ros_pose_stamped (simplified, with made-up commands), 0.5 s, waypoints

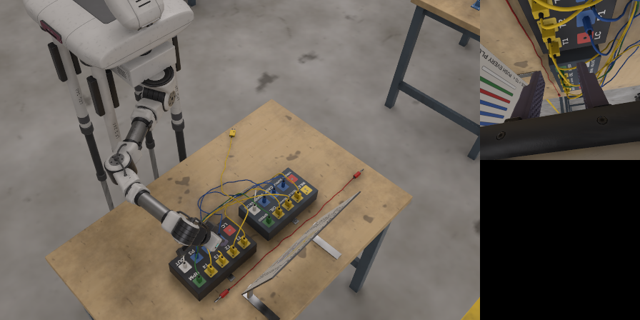R 786 -202 198, -1 57 -82, -100 -4 -2, 41. Base. Camera 1441 -770 1649, -45 45 -77, 70 72 1
pose: {position: {x: 0.7857, y: -0.2024, z: 0.1982}, orientation: {x: -0.690, y: 0.660, z: 0.208, w: 0.214}}
gripper: {position: 0.0412}
base: {forward: 0.0000, left: 0.0000, turn_left: 0.000}

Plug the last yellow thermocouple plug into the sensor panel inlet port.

pose: {position: {x: 0.7145, y: -0.1852, z: 0.2264}, orientation: {x: -0.850, y: 0.423, z: 0.188, w: 0.249}}
gripper: {position: 0.0458}
base: {forward: 0.0000, left: 0.0001, turn_left: 0.000}
